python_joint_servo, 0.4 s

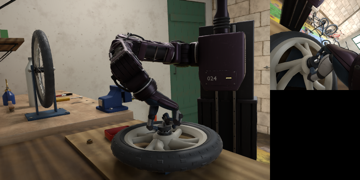R joints 100 27 -115 68 144 -81 -104, 502 -91 91, 0 0 -100, -67 74 0, 25, tips 13 13 91, 13 65 92, 5 37 63, -8 34 54, -18 33 48. Torso joints 637. Base. Camera 1036 119 278, -87 -48 -12, -48 88 -6
arm.servo_j([1.737, 0.479, -2.015, 1.182, 2.509, -1.415, -1.823])
arm.gripper.move(0.025)
arm.move_thumb(0.013, 0.013, 0.091)
arm.move_index(0.013, 0.065, 0.092)
arm.move_middle(0.005, 0.037, 0.063)
arm.move_ring(-0.008, 0.034, 0.054)
arm.move_little(-0.018, 0.033, 0.048)
torso.move(0.637)
base.move(0.000, 0.000, 0.000)

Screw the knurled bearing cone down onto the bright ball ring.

arm.servo_j([1.738, 0.480, -2.017, 1.183, 2.508, -1.411, -1.821])
arm.gripper.move(0.019)
arm.move_thumb(0.014, 0.017, 0.091)
arm.move_index(0.014, 0.060, 0.092)
arm.move_ring(-0.008, 0.034, 0.056)
arm.move_little(-0.018, 0.033, 0.050)
